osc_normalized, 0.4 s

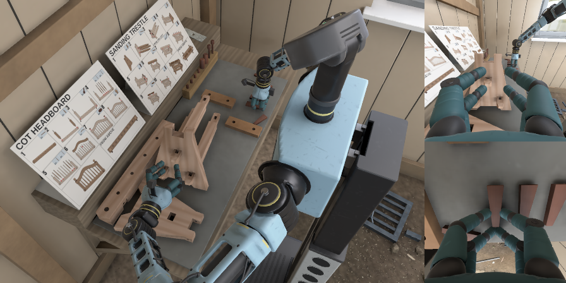R 308 -458 27, 0 0 -100, -1 -100 0, 12, tips 19 -13 131, 19 15 131, -19 6 130, -19 -5 130. L 406 130 279, 16 -98 -11, -99 -16 1, 29, tips 19 23 131, 19 -23 131, -19 -23 131, -19 23 131. Base. Camera 37 609 1201, 26 -55 -80, -91 -42 0

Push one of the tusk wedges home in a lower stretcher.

[0.103, 0.282, 0.418, 0.034, -0.086, 0.146, 1.00, 0.000, 0.000, 0.000, 0.000, 0.000, 0.000, 0.000, 0.000, 0.000, 0.000, 0.000, 0.000, 0.058, -0.228, 0.108, -0.187, 0.349, 0.191, 0.47, 0.000, 0.000, 0.000, 0.000, 0.000, 0.000, 0.000, 0.000, 0.000, 0.000, 0.000, 0.000, 0.000, 0.000, 0.000]
